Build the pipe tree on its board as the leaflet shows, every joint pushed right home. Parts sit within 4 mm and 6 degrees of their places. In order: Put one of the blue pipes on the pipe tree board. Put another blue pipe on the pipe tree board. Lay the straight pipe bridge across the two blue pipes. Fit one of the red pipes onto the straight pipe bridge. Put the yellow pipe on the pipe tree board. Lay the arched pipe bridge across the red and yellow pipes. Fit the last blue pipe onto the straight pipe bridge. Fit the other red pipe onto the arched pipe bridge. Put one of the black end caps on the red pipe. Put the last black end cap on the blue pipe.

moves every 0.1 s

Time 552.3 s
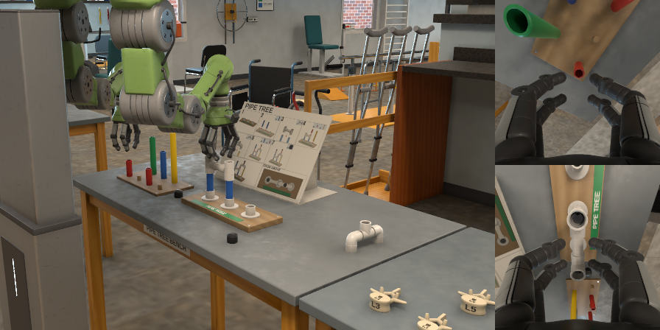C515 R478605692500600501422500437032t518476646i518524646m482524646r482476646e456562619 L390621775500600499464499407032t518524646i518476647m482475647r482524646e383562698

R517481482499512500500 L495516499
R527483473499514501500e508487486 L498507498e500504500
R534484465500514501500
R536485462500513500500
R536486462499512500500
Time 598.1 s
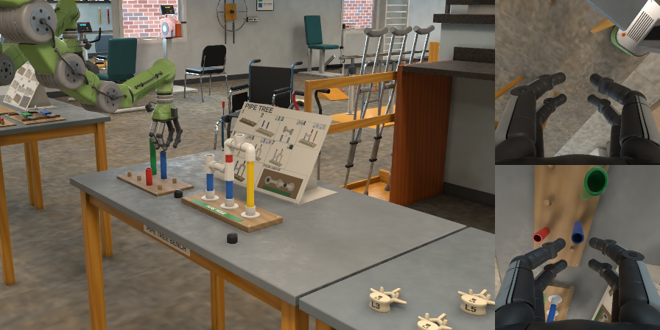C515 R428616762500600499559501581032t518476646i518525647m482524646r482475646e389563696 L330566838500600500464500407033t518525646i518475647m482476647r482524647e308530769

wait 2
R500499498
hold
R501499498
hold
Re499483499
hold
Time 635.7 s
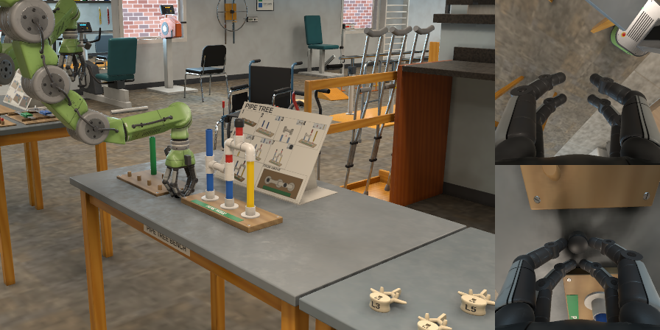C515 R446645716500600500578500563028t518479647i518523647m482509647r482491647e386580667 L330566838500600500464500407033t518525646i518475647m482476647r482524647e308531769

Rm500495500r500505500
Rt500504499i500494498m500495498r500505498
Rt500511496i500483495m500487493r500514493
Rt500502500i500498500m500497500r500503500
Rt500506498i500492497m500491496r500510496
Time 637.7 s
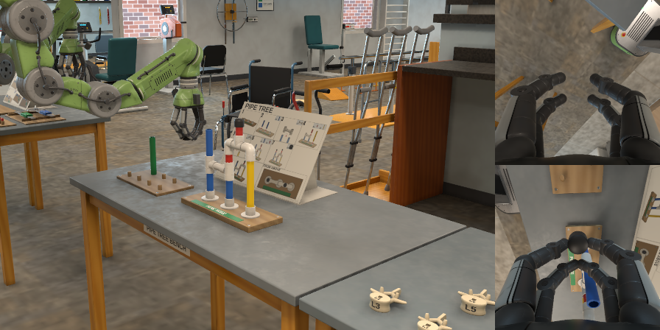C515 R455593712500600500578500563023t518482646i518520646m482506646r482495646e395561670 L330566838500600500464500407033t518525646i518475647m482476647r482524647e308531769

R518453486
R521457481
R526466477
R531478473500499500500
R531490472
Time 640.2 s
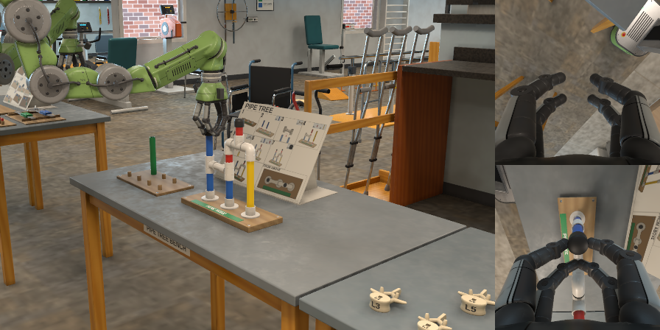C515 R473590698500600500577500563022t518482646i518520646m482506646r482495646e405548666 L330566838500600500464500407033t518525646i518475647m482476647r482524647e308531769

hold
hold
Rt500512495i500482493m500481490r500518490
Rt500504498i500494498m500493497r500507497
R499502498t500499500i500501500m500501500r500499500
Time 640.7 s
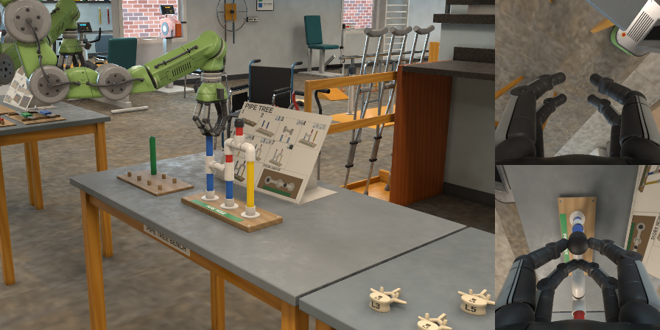C515 R473590698500600500577500563024t518481645i518521646m482506646r482495646e405548666 L330566838500600500464500407033t518525646i518475647m482476647r482524647e308531769

R499501498t500499500r500499500
Rt500498500i500501500m500502499r500499499
Rt500498500i500502500m500502499r500498499
R499498499t500494500i500506500m500507500r500493500
R499496499t500488501i500512501m500518501r500482501
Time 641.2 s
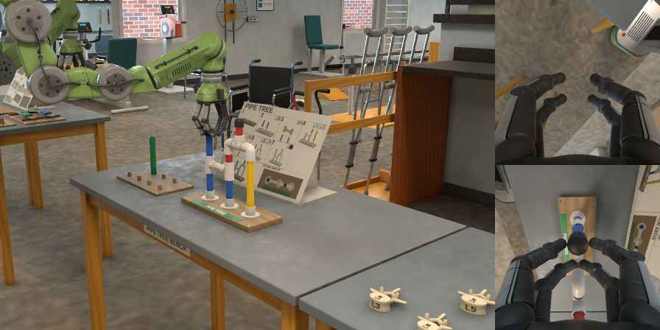C515 R473590698500600500577500563033t518476646i518526646m482511646r482490646e405548666 L330566838500600500464500407033t518525646i518475647m482476647r482524647e308531769

R499488499t500484501i500516501m500525501r500475501
R499478500t500485500i500516500m500524500r500476500
R500472507t500492500i500509500
R502471517t500498500i500503500
R503470530t500502500i500498500r500496500
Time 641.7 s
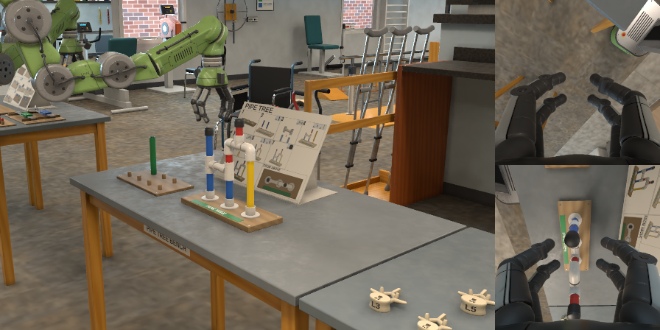C515 R473578703500600500577500563064t518461646i518541647m482537646r482464647e407540669 L330566838500600500464500407033t518525646i518475647m482476647r482524647e308531769

R504470541i500496500
R504472545i500497500r500499500
R504474545
R504477540
R503480533
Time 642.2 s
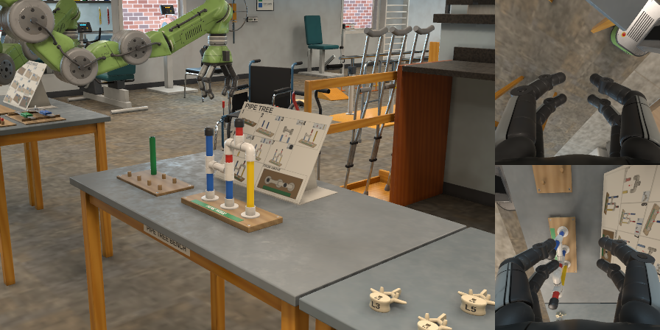C515 R476564727499600499577501563060t518462646i518538647m482538646r482462647e415526684 L330566838500600500464500407033t518525646i518475647m482476647r482524647e308531769

R502487522
R501492513
R500496505
R500498500
hold
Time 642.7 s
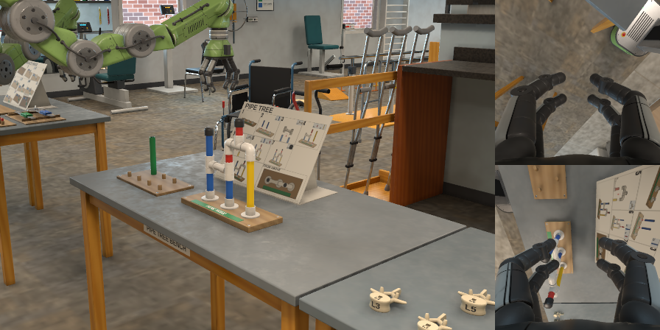C515 R477561733500600500577500563060t518462646i518538647m482538646r482462647e418521689 L330566838500600500464500407033t518525646i518475647m482476647r482524647e308531769

hold
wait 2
R498500498
hold
hold
Re497487498
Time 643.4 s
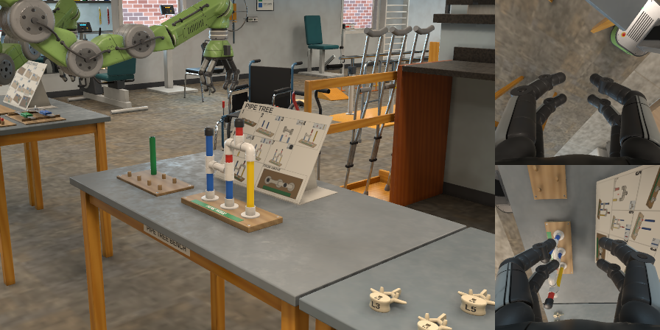C515 R477561733500600500577500563060t518462646i518538647m482538646r482462647e417522689 L330566838500600500464500407033t518525646i518475647m482476647r482524647e308531769

Re497487498
hold
hold
hold
hold
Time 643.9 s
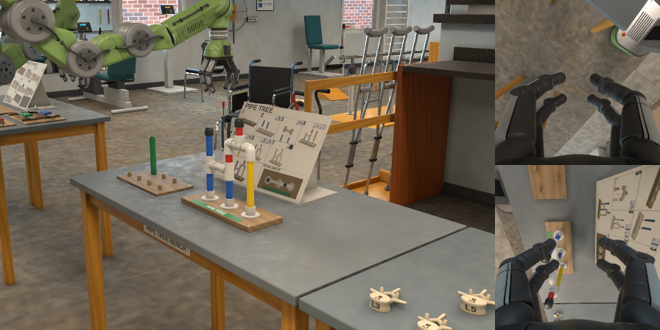C515 R477561733500600500577500563060t518462646i518538647m482538646r482462647e417521688 L330566838500600500464500407033t518525646i518475647m482476647r482524647e308531769

hold
hold
hold
hold
hold
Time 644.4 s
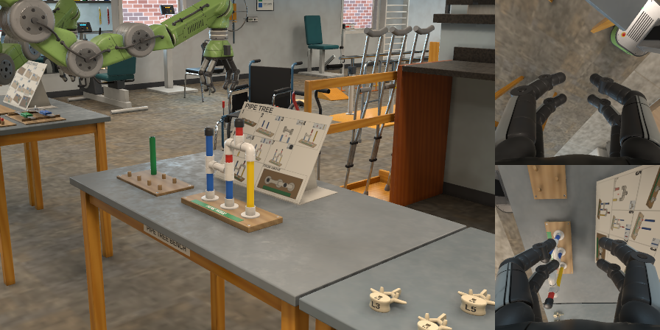C515 R477561733500600500577500563060t518462646i518538647m482538646r482462647e417521688 L330566838500600500464500407033t518525646i518475647m482476647r482524647e308531769

done
